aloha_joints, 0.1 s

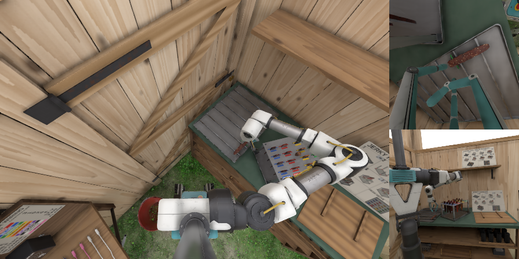R joints 101 70 -118 120 -112 75 161, 420 -340 74, 17 -18 -97, 31 94 -12, 52, tips 0 -27 199, -38 -22 122, -23 13 200. Torso joints 443. Base. Camera 39 -11 1086, 41 0 -91, -1 -100 -1
[1.758, 1.230, -2.065, 2.094, -1.948, 1.301, 2.814, 0.30, 0.000, -0.027, 0.199, -0.038, -0.022, 0.122, -0.023, 0.013, 0.200, 0.443, 0.000, 0.000, 0.000]

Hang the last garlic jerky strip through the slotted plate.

[1.720, 1.227, -2.087, 2.072, -1.987, 1.253, 2.821, 0.30, 0.000, -0.027, 0.199, -0.038, -0.022, 0.122, -0.023, 0.013, 0.199, 0.443, 0.000, 0.000, 0.000]
